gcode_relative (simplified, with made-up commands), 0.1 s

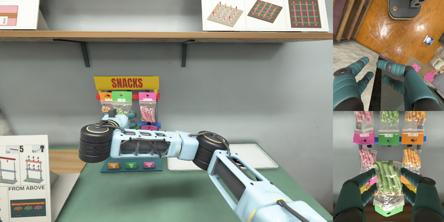R 611 -176 312, 83 -53 -20, 54 84 0, 43, tips 18 -30 131, 19 30 132, -19 28 131, -19 -28 131. L 301 523 206, -10 -1 -100, -100 1 10, 18, tips 19 -15 116, 19 -49 131, -19 -43 131, -19 -7 118. Base. Head -34 24. Camera 130 -49 549, 76 -51 -41, -56 -83 0

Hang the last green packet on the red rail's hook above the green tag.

T1 G91 G1 X0.0 Y0.0 Z0.0 A0.0 B0.0 C0.0 S40.6
